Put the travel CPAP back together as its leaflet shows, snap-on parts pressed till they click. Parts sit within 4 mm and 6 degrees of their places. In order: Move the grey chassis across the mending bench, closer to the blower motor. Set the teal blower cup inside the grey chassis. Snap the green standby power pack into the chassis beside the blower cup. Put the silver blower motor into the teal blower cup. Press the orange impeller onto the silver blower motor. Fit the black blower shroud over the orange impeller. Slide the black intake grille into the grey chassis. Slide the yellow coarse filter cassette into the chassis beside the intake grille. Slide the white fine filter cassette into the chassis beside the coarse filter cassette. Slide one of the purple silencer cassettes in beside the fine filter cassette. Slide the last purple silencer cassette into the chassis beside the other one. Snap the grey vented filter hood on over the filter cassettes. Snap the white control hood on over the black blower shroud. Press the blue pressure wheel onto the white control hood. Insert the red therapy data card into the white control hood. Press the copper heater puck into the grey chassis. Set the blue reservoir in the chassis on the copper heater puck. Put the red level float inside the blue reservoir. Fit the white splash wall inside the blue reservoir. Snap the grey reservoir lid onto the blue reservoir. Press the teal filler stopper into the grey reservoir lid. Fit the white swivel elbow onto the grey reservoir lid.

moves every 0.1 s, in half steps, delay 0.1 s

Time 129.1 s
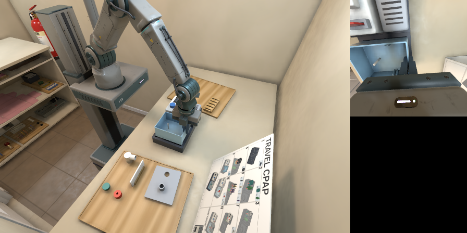C545 R504651374500600499591500458002e456529410

R496502501499500502500
R493504502
R495504503
R498504501
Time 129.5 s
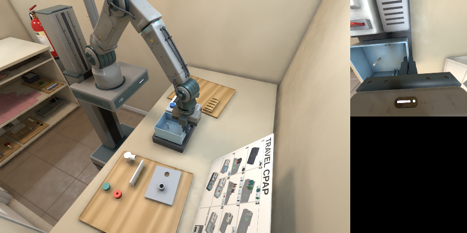C545 R504651374500600499591500458002e456529411

R498506499
R500512500
R500522500
R500528500
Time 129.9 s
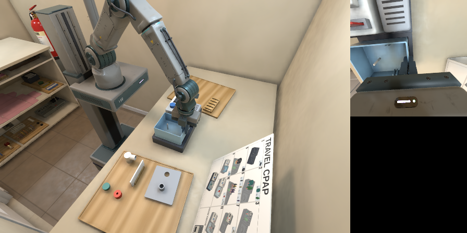C545 R504653374499600499591500458002e456530410

R500526500
R500516500
R500506500498500499500
hold
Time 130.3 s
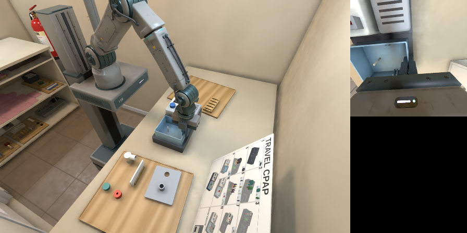C545 R504658374499600499591500458002e458532409

hold
hold
R500500500500500500513
hold
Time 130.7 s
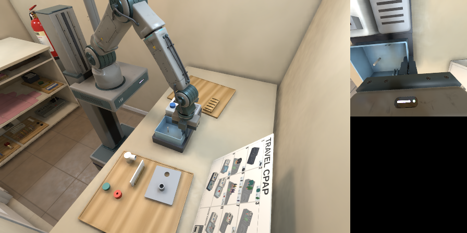C545 R504658374500600499591500458002e458532409

hold
hold
R498488499
R498468499
R500448500e482472520
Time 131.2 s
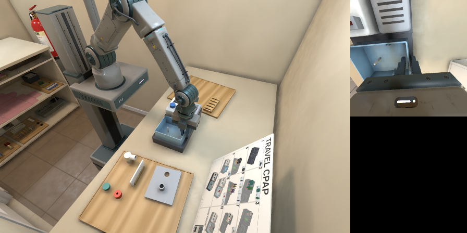C545 R504657374500600498591500458015e458532409

R500438500e479468523
R489448488500504500500e475472514
R466468467500514500500e474482497
R440492441500526500500e473492480
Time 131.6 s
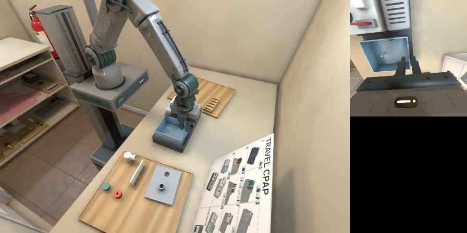C545 R502646373500600498590499457015e454526413

R419506421500538500500e470500466
R407514409500544500523e468506458
R402516405500544500500e468512453
R402516405500544500500e468514451
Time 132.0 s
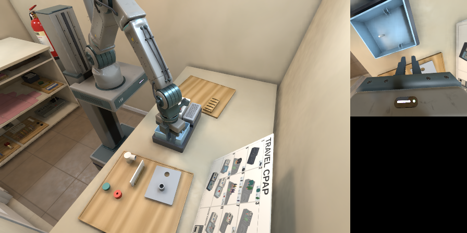C545 R485647357499600498576499435030e448525407

R400516405500544500500e469518449
R400516405500544500500e469522449
R402516405500544500500
R402516405500544500500
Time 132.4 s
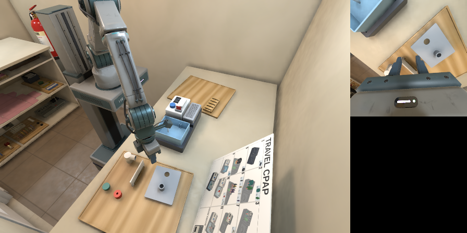C545 R468650340499600499555499417038e441529397

R402516405500546500500
R404516408500546500500
R410518414500546500500
R429526430500536500500
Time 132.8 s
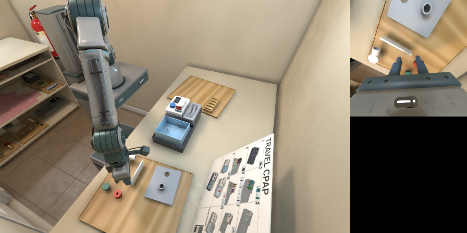C545 R448653322499600500526500404038e434536386

R454542456500518500500
R477542479
hold
hold
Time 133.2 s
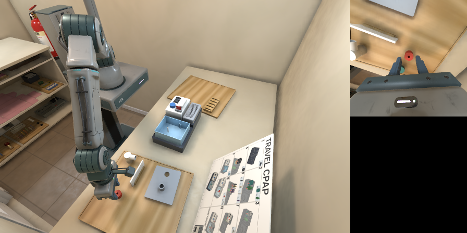C545 R437661311499600500510500401038e429544378

hold
hold
R502514501
R502528501
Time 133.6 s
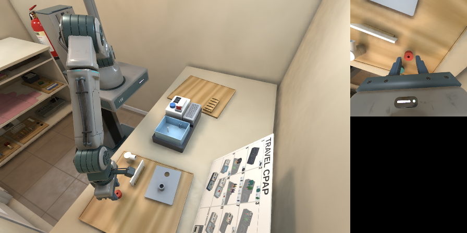C545 R437661311499600500511500401038e429545377

R502536501500502500500
R502530501
R502518501
R502508501500500500485
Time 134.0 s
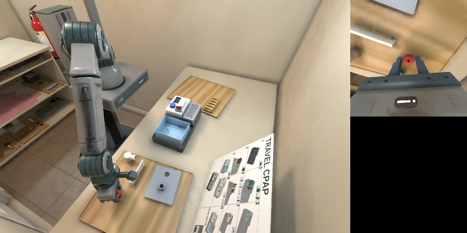C545 R437667311499600500510500400038e430548375

hold
hold
hold
R499494502
R499468502
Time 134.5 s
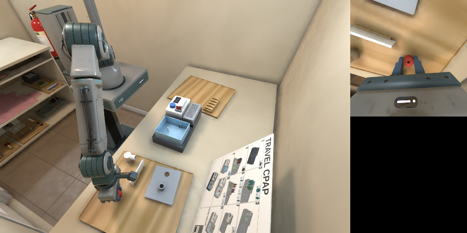C545 R437668311499600500510500400027e430549375

R505440505e503460526
R522422533500506500500e515440548
R541424566500514500500e526426568
R561446599500520500500
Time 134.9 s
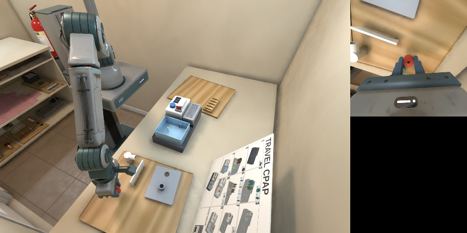C545 R438660312499600499510499400027e431542380

R569468613500524500500
R575486621502524501500
R575486621502524501500
R575486623502526501500
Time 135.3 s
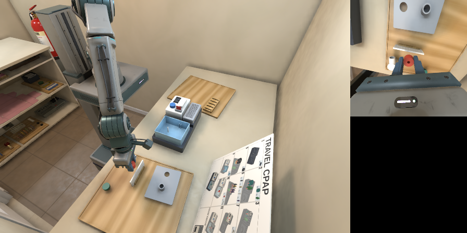C545 R452650335500600499493499400027e439529396

R575484621500526500500
R575486621500526500500e539470588
R574486621502526501500
R574488621502526501500
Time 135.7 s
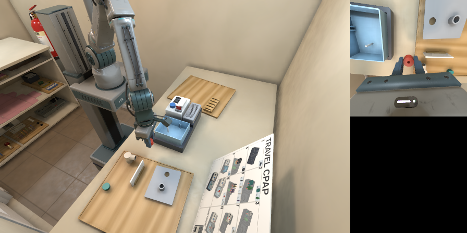C545 R466647356500600498477498403027e447521413

R569492613502526501500
R553512584500518500500
R531534551
R513536520502502501500
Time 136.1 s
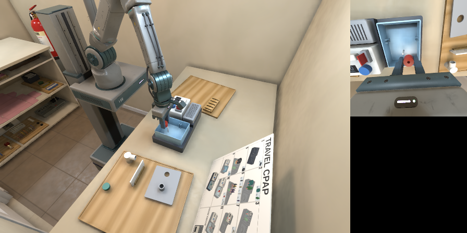C545 R482646382500600499459499409027e453518427

R505522505
R500508500
hold
hold
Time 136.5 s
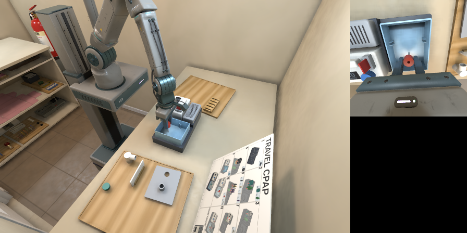C545 R483651384499600500458499409027e456521426

hold
R501502498498500499500
R501504498
R498510499
R498516499
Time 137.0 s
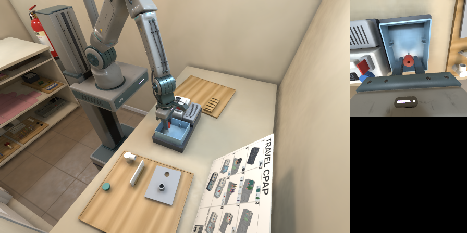C545 R483652384500600499458499409027e456521426

R500526500
R500532500
R500536500
R500534500
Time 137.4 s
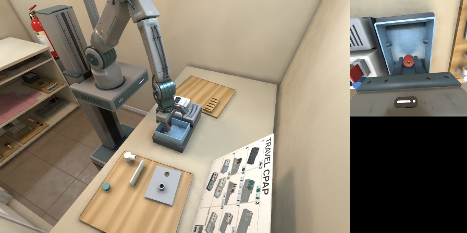C545 R483657384500600499458499409027e458524424

R500528500
R500518500
hold
hold
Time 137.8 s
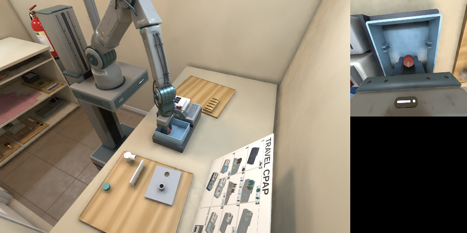C545 R483662384500600499458499409027e461527421

R500502500500500500511
hold
R500496500
R500468500
